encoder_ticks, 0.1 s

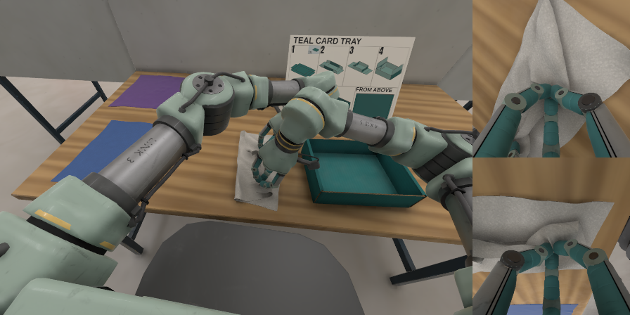R joints 79 26 -77 117 -128 105 89, 415 -18 836, 0 26 -97, -84 52 14, 0, tips 0 -5 147, 10 6 147, -5 4 148. L joints 93 -12 -102 52 -141 133 -15, 545 -18 831, 0 45 -89, 88 -42 -22, 0, tips 0 5 147, 6 -3 148, -10 -6 147. Torso joints 245. Base. Head 9 49. Camera 104 10 1277, 65 10 -75, 15 -99 0
2951,2341,1171,3374,593,3242,3056,0,0,-5,147,10,6,147,-5,4,148,3104,1910,886,2642,440,3566,1876,0,0,5,147,6,-3,148,-10,-6,147,245,0,0,2048,2145,2602

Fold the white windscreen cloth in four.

2952,2341,1171,3374,594,3243,3056,24,0,16,134,-16,-10,128,21,-13,126,3076,1997,971,2754,468,3487,1966,25,0,-16,134,-22,13,127,17,10,128,244,0,0,2048,2147,2602
